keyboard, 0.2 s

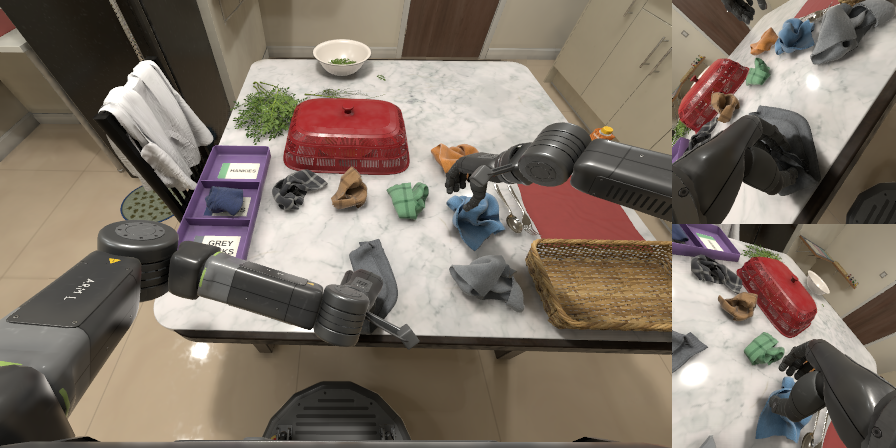R 271 484 435, 0 100 0, -34 0 94, 40, tips 15 20 124, 21 74 125, 4 74 125, -12 75 122, -28 77 109. L 63 621 241, 0 100 -1, -42 -1 -91, 26, tips 15 -25 124, 21 -66 125, 4 -66 125, -13 -67 122, -28 -69 110. Base. Head 0 52. Camera 644, 0 80 60, 100 0 0

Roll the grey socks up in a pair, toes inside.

L> d1 w3 i2 l1 z6 thumb 1 3 0 index 0 -4 0 middle 0 -4 0 ring 0 -4 0 little 0 -4 0
